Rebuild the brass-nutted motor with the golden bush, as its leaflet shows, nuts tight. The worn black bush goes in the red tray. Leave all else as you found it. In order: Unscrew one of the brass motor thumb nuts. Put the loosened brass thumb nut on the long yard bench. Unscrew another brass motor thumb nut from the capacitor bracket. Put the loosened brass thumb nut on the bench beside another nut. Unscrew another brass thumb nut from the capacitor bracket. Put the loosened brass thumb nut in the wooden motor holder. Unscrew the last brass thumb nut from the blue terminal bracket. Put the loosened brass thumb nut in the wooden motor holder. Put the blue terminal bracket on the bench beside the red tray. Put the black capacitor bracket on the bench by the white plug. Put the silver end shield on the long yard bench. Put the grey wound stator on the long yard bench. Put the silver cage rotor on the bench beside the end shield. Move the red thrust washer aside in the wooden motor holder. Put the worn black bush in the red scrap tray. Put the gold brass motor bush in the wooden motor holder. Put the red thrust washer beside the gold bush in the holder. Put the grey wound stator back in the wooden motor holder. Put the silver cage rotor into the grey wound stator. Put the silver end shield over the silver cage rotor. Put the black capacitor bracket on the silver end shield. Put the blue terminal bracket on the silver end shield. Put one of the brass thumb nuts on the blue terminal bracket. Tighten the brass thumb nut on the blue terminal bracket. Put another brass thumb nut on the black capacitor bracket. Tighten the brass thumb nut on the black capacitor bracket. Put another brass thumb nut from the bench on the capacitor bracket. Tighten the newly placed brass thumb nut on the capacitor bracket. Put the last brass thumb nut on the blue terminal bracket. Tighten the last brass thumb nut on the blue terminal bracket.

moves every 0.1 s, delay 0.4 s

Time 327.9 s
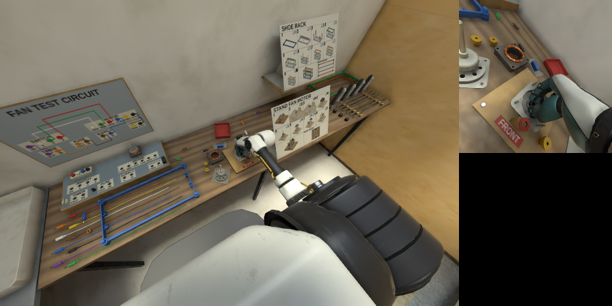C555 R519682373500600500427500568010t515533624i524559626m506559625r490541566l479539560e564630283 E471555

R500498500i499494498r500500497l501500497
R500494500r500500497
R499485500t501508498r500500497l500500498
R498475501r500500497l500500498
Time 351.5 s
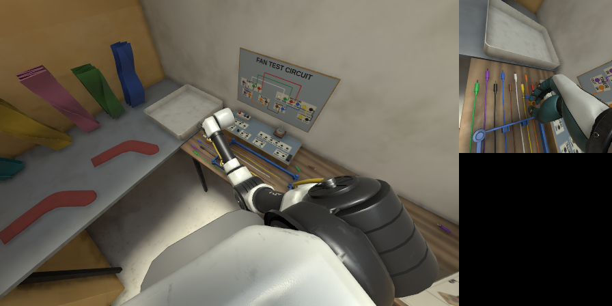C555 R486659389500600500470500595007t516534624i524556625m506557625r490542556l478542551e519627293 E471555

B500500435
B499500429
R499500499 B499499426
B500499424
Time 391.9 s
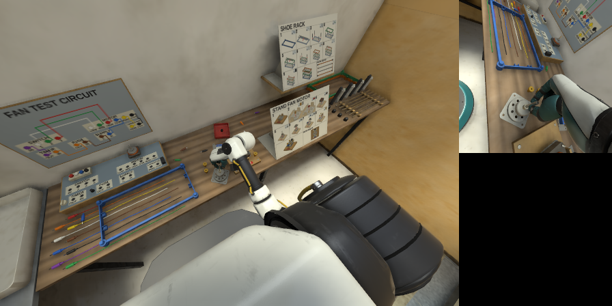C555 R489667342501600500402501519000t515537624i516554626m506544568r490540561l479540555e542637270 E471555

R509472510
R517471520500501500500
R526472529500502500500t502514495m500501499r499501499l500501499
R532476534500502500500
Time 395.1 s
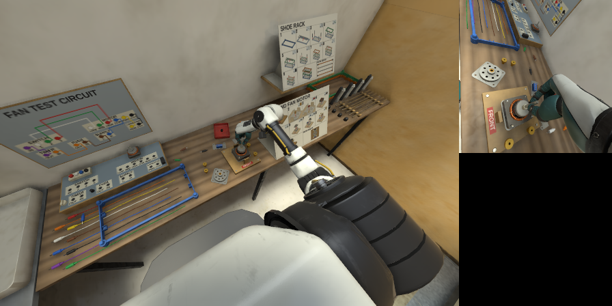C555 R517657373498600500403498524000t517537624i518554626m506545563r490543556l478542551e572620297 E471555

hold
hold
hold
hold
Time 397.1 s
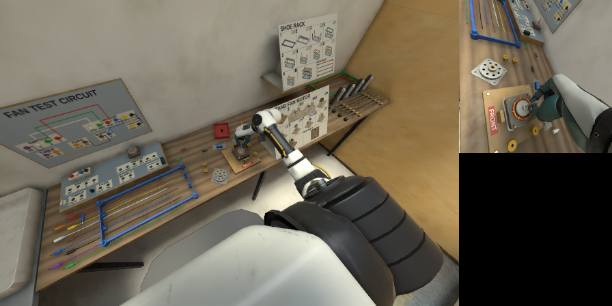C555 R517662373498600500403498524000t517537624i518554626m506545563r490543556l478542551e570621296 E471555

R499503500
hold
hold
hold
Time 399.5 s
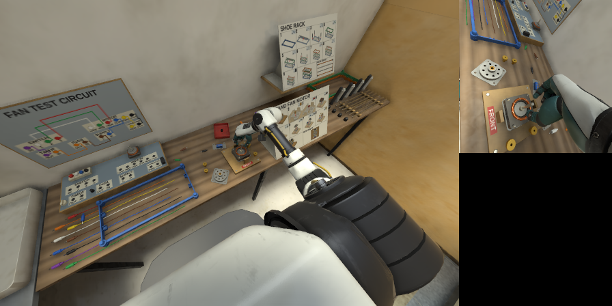C555 R517659373498600501403498524017t515524624i515569626m506543574r490541566l479539560e571620296 E471555

hold
R499501499
hold
hold
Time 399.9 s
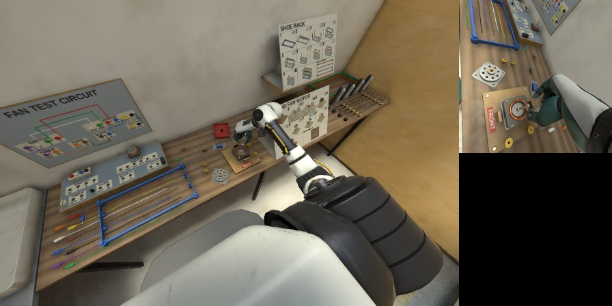C555 R517655373500600500403500524017t515524624i515569626m506543574r490540566l479539560e572619298 E471555

Rt500499500i500502500m500500501
Rt499492502i501511502m499501512
Rt499479502i502523501m499511532
Rt500470499i504527499m499540546
Rt501472497i507524497m500559537
Rm501545518
Ri504507498m501527502
Rm501511500
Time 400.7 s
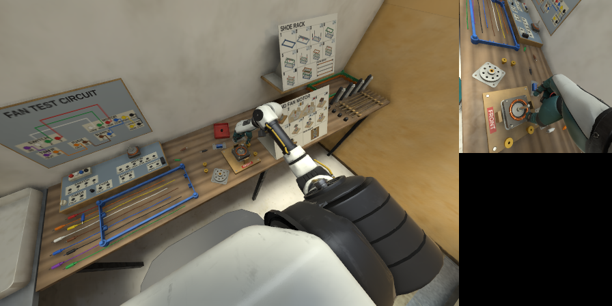C555 R517655373500600500403500524032t514515626i516581627m505544588r490540566l479539560e572619298 E471555

Ri501501500
hold
hold
hold
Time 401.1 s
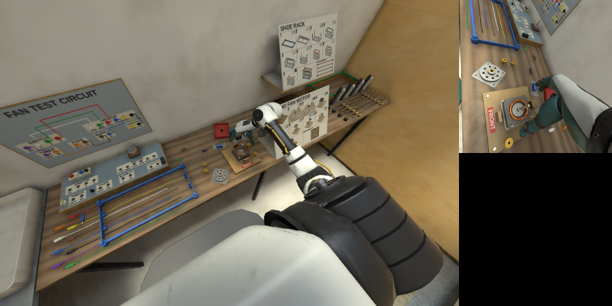C555 R517655373500600500403500524096t515488623i523605624m506600625r490540566l479539560e572619298 E471555

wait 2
R496504495501500499500t500510501i500492501m500495499
R491508490
R483515481500499499500i500493501m500495500
R476521473i500497500m500494500
R470527467500498500500
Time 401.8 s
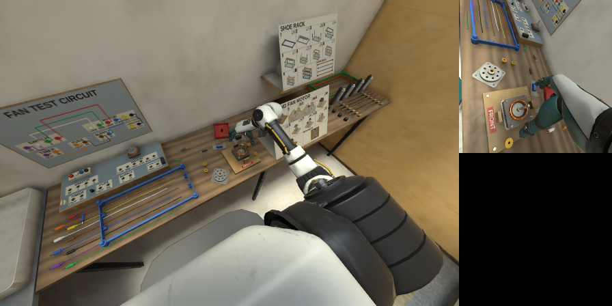C555 R517655373500600500403500524096t515488623i524606624m506607626r490540566l479539560e571620297 E471555

R468529464500498500500m500496500
R466530462500498500500
R467529463500498500500
R469528465500498500500
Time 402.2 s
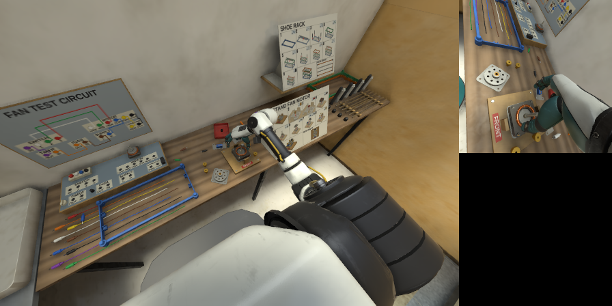C555 R511661367501600500403501524086t515498624i524597626m506600625r490540566l479539560e567625292 E471555

R472526469500498500500
R478520476
R486513485
R493506492
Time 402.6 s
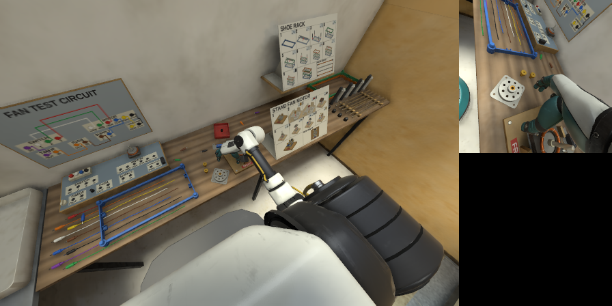C555 R499672353500600500402500521084t516498624i524596625m506596625r490540566l479539560e554634278 E471555

hold
hold
hold
R499501500
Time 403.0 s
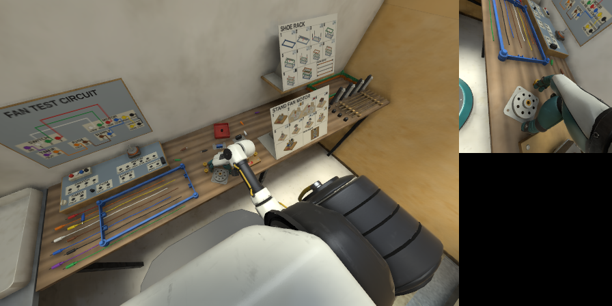C555 R490680343500600500402500519084t516498624i524596625m506596625r490540566l479539560e543637267 E471555

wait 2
R500505500500499500500
R500509500
R500514500
R500517500
R499516500
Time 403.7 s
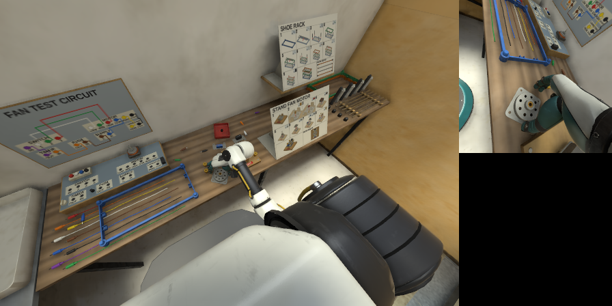C555 R490680342500600500402500519084t516498624i524596625m506596625r490540566l479539560e543637267 E471555

R499512499
hold
hold
hold
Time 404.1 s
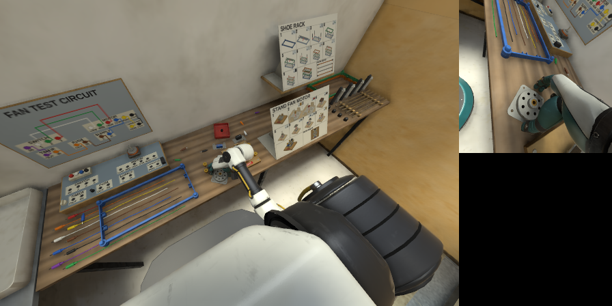C555 R490687342500600500402500518084t516498624i524596625m506596625r490540566l479539560e543637267 E471555

R499501500
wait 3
Rt499508500i500494500m500494500
Rt499514500i500488500m500488500
Rt500514500i500488500m500488500
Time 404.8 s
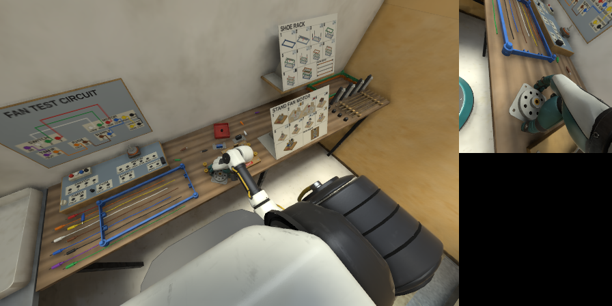C555 R490688342500600500402500518084t516498624i524596625m506596625r490540566l479539560e542637267 E471555

Rt500512500i500488500m500488500
Rt501506500i500499500m500499500
Rt501515500i499496500m500496499r500501498l500500498
Rt501524498i499492500m500493499r500500497l500500497
Rt501524498i499489500m500490499r500500497l501500497
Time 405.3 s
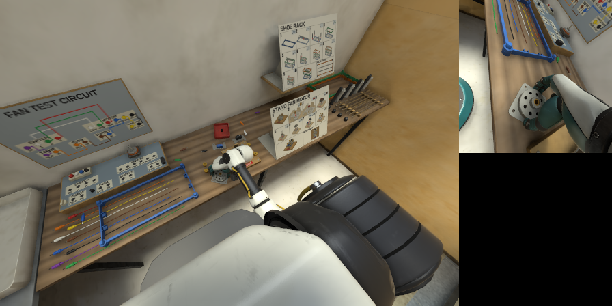C555 R490688342500600500402500518066t515506624i524587625m506587625r490540566l479539560e542637267 E471555

R500500499t501524498i499487500m500488499r500500497l501500497
R500496499r500500497
R499490500m500488498r500500497l500500498
R499479500r500500497l500500498
R499468500
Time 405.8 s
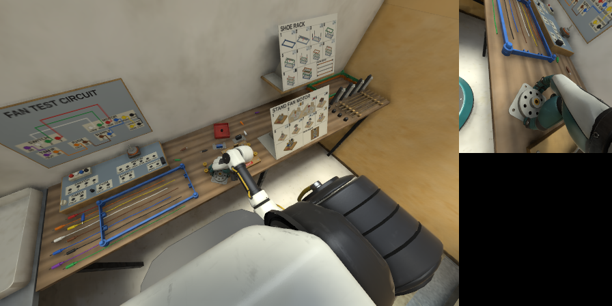C555 R490688342500600500402500518065t515508624i524588625m506588625r490540563l479539557e542637267 E471555

R499457500r500501497l500501498
R500450501500501500500
R506451507500505500500
R512460513500511500500t501524497r500501499l500501499
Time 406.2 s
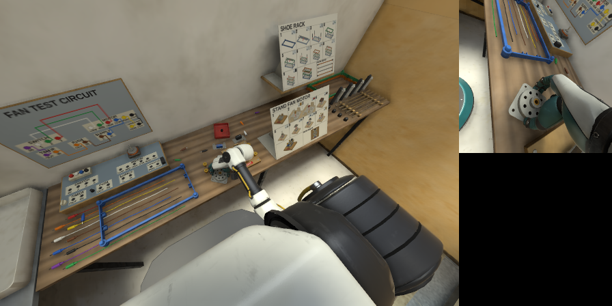C555 R490682342500600500402500518065t515508624i524587626m506587625r490540559l479539554e543637267 E471555

R518474520500516500500
R520487522500518500500
R522494524500519500500r499501499l500501499
R522497524500520500500
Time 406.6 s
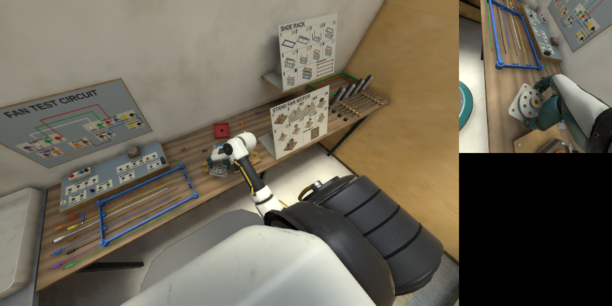C555 R491665343500600501402500521065t515508624i524587626m506587625r490541557l479540552e545637270 E471555

R522498524500521500500
R522498523500520500500
R522497524500520499500
R522497524500520499500
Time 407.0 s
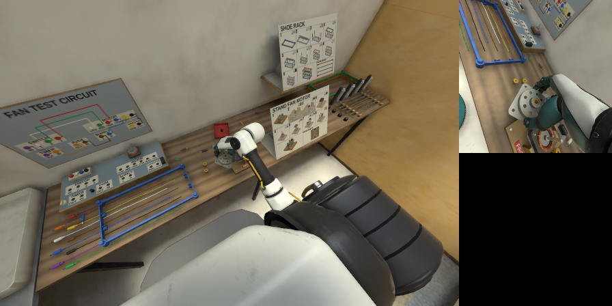C555 R499658352500600500410500543064t515508624i524587626m506587625r490542557l478541552e554635276 E471555

R522497524501520499500
R521497523501519500500
R518498518501516500500
R513499513500512500500
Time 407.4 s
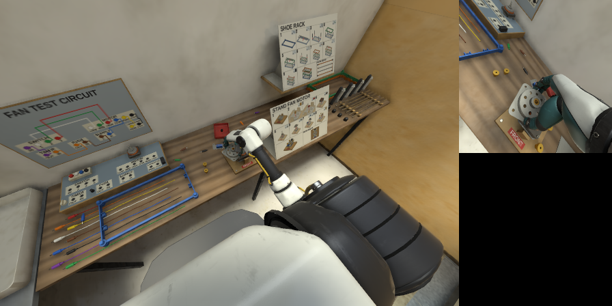C555 R508656362500600499425500567064t515508624i524587626m506587625r490542556l478542551e561632279 E471555

R506500507
R501500502500502499500
R500500500
hold
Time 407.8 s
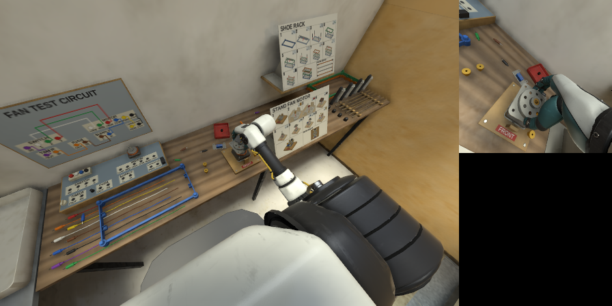C555 R516655371500600500445500583064t515508624i524587626m506587625r490542556l478542551e565630283 E471555

hold
hold
hold
R499504499
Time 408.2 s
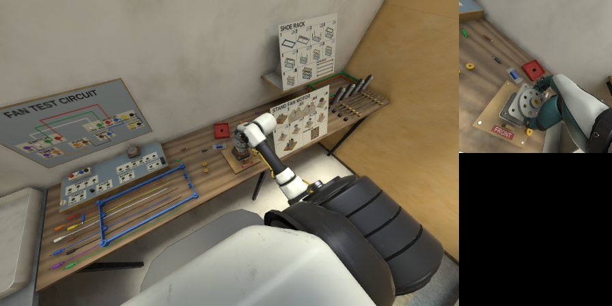C555 R518655373500600500450501586064t515508624i524587626m506587625r490542556l478542551e565629284 E471555

R499508499501500500500
R499512500
R499514500
R499513499500499500500
R499510499
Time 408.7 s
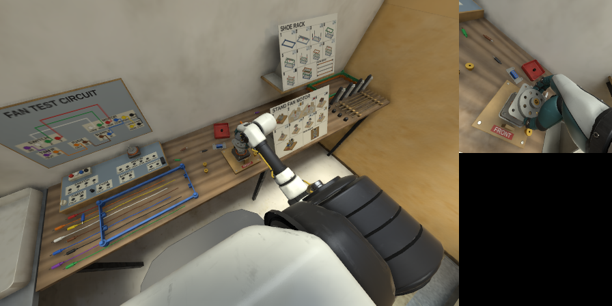C555 R518656373500600500450500586064t515508624i524587626m506587625r490542556l478542551e565630283 E471555

R499505499
hold
hold
hold
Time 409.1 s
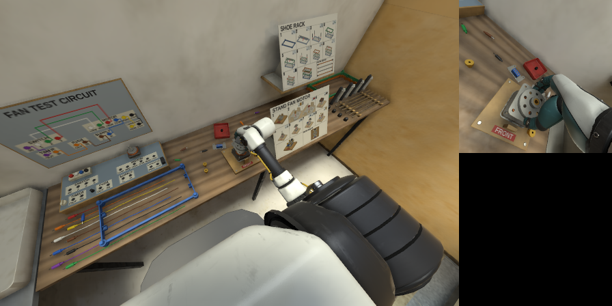C555 R518661373500600500449500586064t515508624i524587626m506587625r490542556l478542551e564630282 E471555

R499506500
R499513500
R499519499
R499521499
R500518499
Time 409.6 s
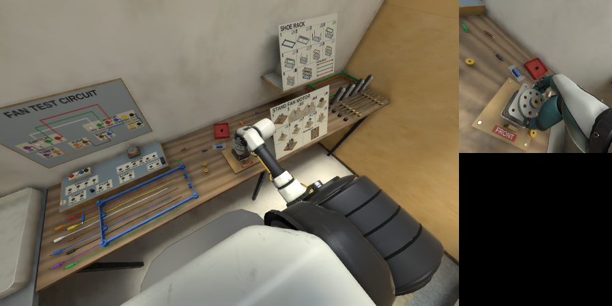C555 R518661373500600500449500586064t515508624i524587626m506587625r490542556l478542551e564630281 E471555

R500512500
R499506500
hold
hold
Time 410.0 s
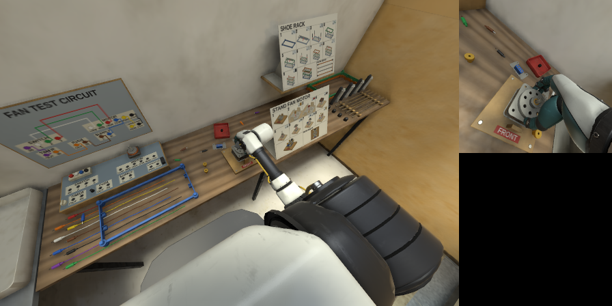C555 R518669373500600500449500586064t515508624i524587626m506587625r490542556l478542551e562632280 E471555

hold
R499502499
R499505499
R500507499
R500506500
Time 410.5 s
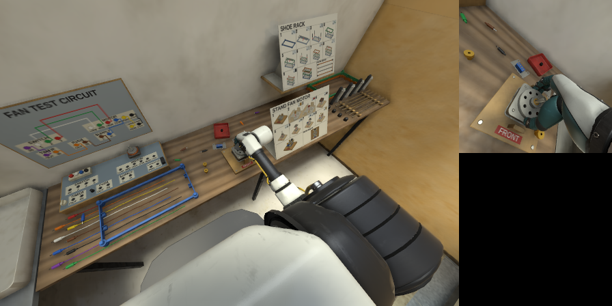C555 R518671373500600500449500586064t515508624i524587626m506587625r490542556l478542551e561632279 E471555

hold
hold
R499502499t501518499i499491500m500492499r500501500
Rt500506500i500497500m500497500r500501500
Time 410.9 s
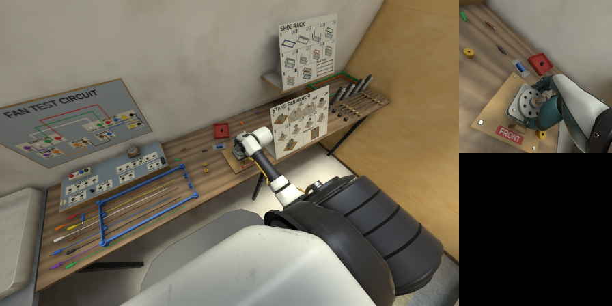C555 R518673373500600500449500586064t515508624i524587626m506587625r490542556l478542551e561632279 E471555

Rt500499500i500501500m500501500r500499500
Rt500497500i500503500m500503500r500499500
Rt500495500i500505500m500505500
Rt500490500i500510500m500510500r500499504l500498504
Rt500492500i500506500l500499503
Ri500502500m500504500r500499507l501498506
Rt501500500m500499500l501500503
R499497500r500500504l500500503
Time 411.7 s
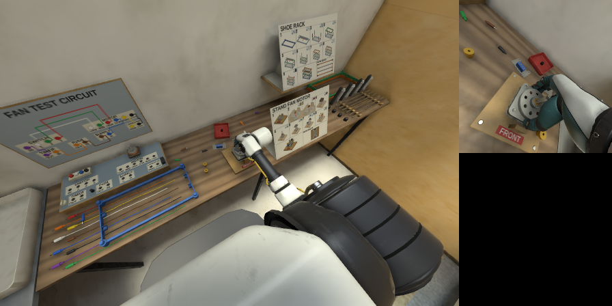C555 R518673373500600500449500586074t515503624i524592626m506592625r490542556l478542551e560632279 E471555

R499492500t500501500r500500502l500500502
R500484500r500500502
R500478500
R499472500l501500501
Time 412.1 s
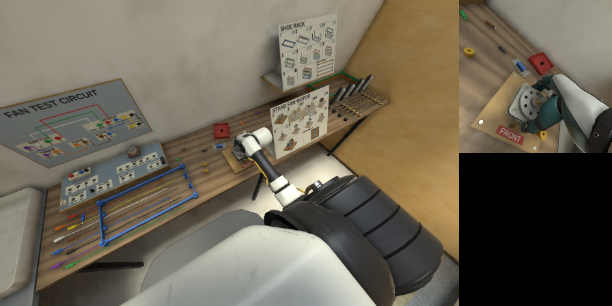C555 R518673373500600500449500586085t515496624i524596626m506598625r490540563l478540557e560632279 E471555

R498469499
R499474499
R499484499
R499493500
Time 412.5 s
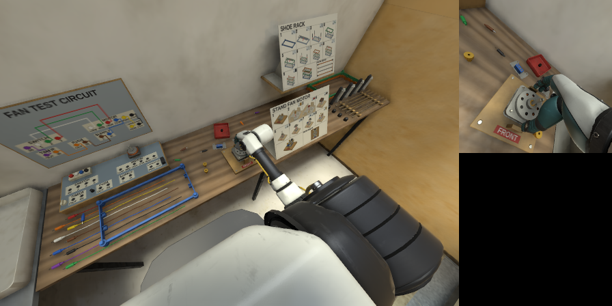C555 R518668373500600500449500586084t515497624i524596626m506597625r490540565l478540558e562631280 E471555

hold
hold
hold
R500501500t500512500i500489500m500488500
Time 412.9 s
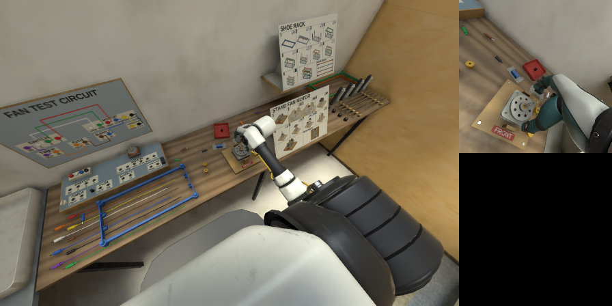C555 R518657373500600501449500586084t515497624i524596626m506597625r490540566l479540559e564630283 E471555

R499502501
R499503503t500511500i500490500m500488500
R499504504t500510500i500490500m500488500
R499505506t500510500i500489500m500488500
R498506508t500510500i500489500m500488500
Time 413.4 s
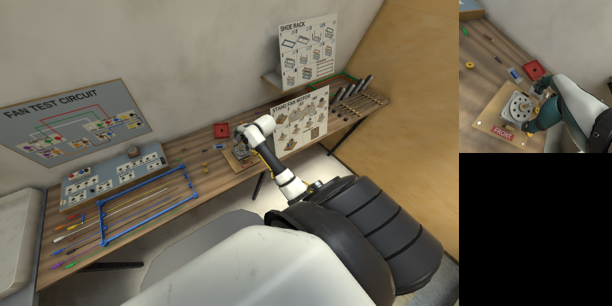C555 R518657373500600500449500586072t515503625i524590626m506590626r490540566l479540559e565630283 E471555

R498507510500501500500t500509500i500488500m500495500
R499508512t500509500i500493500m500495500
R499509514t500503500i500495500m500496500
R498511515t500504500
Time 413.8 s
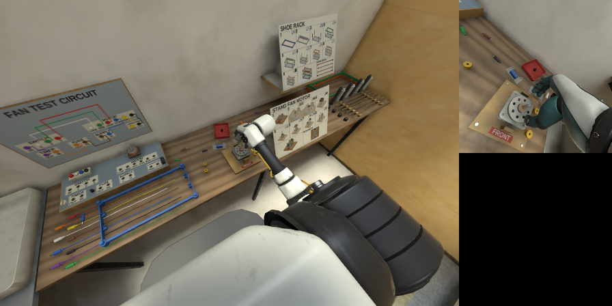C555 R518658375500600500449500586048t515515625i524579626m506577626r490540566l479540559e564630284 E471555

R498512516t500504499i499496499m500497499
R498512517t500502500i500499500m500499500
R498511517t500501500
R498511517
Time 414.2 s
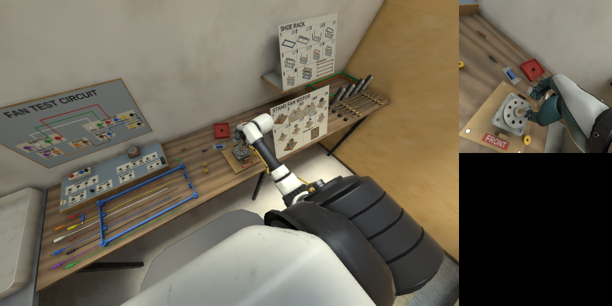C555 R518661380500600500450500586029t515524625i524568626m506569626r490540566l479540559e560629287 E471555

R499511517
R498511517501501500500
R498512516
R498512516
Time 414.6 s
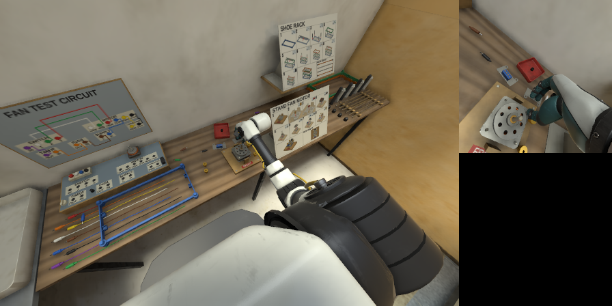C555 R517665386500600500450500586025t515527624i524566626m506567625r490540566l479540559e556629291 E471555

R499511517
R499511517
R498511516
R498511516500501500500
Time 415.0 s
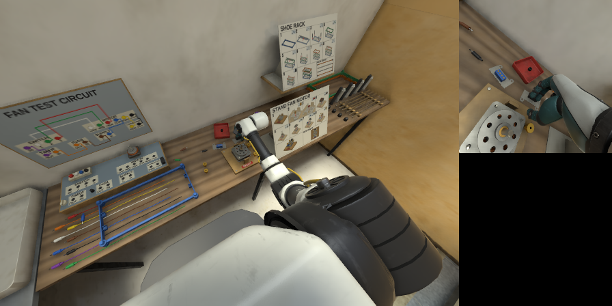C555 R517670393500600500450500587025t515527624i524566626m506567626r490540566l479540559e551627296 E471555

R498510514
R499509513
R499507511
R499506509
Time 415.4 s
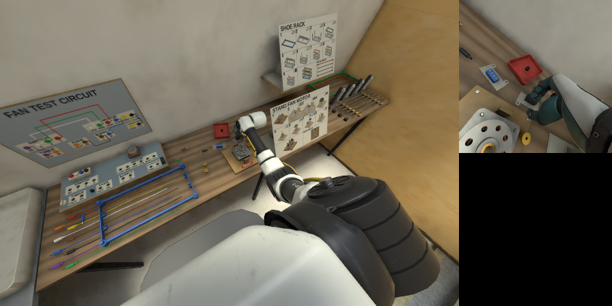C555 R516674400500600500450500587025t515527624i524566626m506567626r490540566l479540559e546624302 E471555

R499505506
R499504505
R499503504
hold
